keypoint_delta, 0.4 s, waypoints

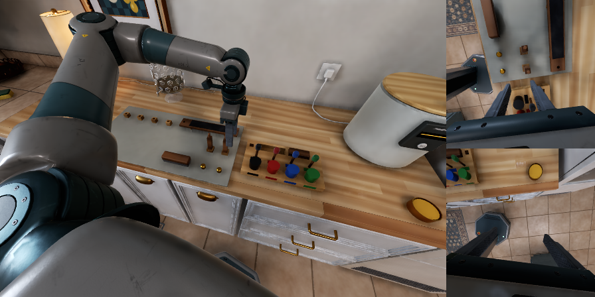R 525 277 -16, 0 100 0, 87 0 -50, 128. L 30 442 425, 1 100 1, 26 -1 96, 54. Base. Head 30 50. Camera 1504, 0 77 64, 100 0 0

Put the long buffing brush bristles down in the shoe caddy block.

R499500500501500500501499500 L332531496499501499499500499 B500500500
